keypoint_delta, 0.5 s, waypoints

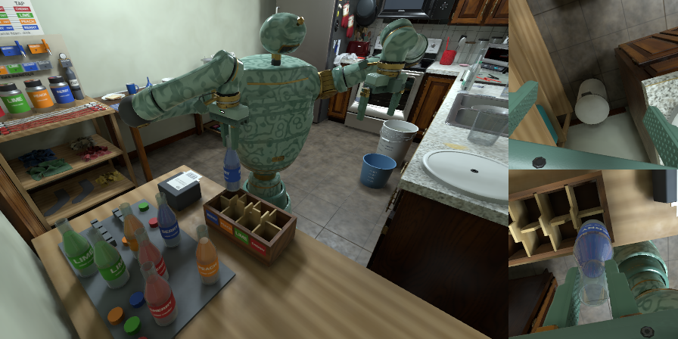R -72 328 639, 0 100 0, -78 0 62, 25. L 386 266 722, 0 100 0, 94 0 34, 110. Base. Camera 615, 0 55 83, 100 0 0

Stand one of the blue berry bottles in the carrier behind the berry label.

R499547499480499516519499485 L500500500 B500500501
